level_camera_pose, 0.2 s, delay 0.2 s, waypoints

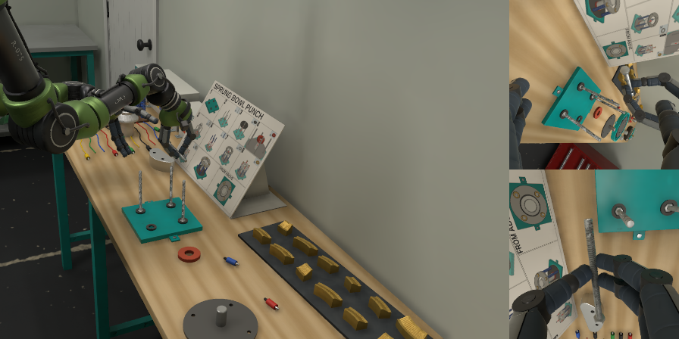R -161 623 1345, 6 99 10, -86 10 -50, 2, tips 0 -10 145, 12 9 146, -12 9 146. L -283 617 1416, 73 61 -30, 59 -79 -17, 126, tips 0 75 145, 12 -74 147, -12 -74 147. Base. Camera 783, 4 44 90, 100 -9 0
R460656586506599510414510450002t500500500i500500500m500500500 L429654604573561470559421483126t500500500i500500500m500500500 B500500500

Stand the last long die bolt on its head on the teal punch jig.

R458645581476594523406484470000t500513494i500489495m500488495 L429654604573561470559421482126
